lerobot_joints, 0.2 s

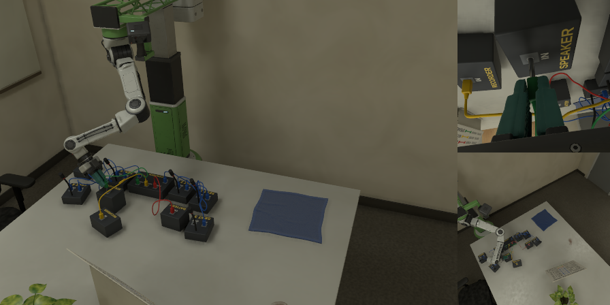R joints -48 66 106 91 -36 -103 -132, 779 112 148, 8 62 -78, -99 14 1, 12. Torso joints 562. Base. Camera 2154 1287 1314, -80 -32 -51, -35 94 -3
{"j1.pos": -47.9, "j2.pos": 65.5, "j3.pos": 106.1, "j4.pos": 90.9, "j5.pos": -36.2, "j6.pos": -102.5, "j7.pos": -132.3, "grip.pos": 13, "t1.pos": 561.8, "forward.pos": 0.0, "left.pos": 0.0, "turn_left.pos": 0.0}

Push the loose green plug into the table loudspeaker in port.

{"j1.pos": -47.9, "j2.pos": 65.4, "j3.pos": 106.2, "j4.pos": 90.8, "j5.pos": -36.0, "j6.pos": -102.3, "j7.pos": -132.3, "grip.pos": 0, "t1.pos": 561.9, "forward.pos": 0.0, "left.pos": 0.0, "turn_left.pos": 0.0}
